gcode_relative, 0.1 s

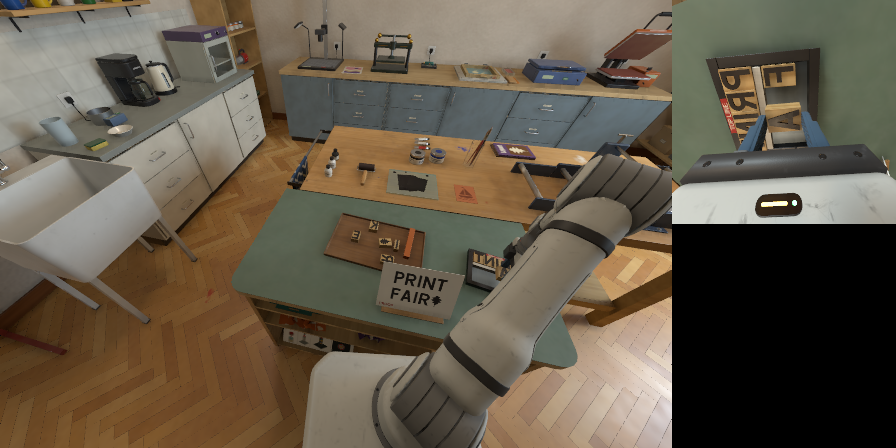R 472 -410 67, 0 0 -100, -94 35 0, 49. Base. Camera 3 154 769, 69 4 -73, 6 -100 0

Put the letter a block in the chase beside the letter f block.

G91 G1 X-1.6 Y-5.3 Z-1.1 A0.0 B0.0 C0.0 S41.1
